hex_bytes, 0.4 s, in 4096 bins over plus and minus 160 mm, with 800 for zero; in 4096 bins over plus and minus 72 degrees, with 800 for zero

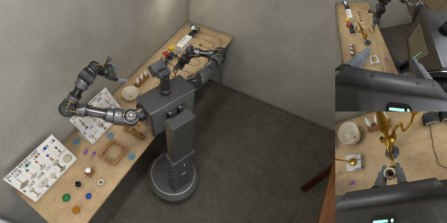R 11 1456 1552, -45 85 29, 54 0 84, 24. L -339 1065 1100, 69 62 37, 44 6 -90, 110. Base. Camera 1752, -3 80 59, 100 4 0

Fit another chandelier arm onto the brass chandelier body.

7F0800829800800800FFF800800800800800800000800800800
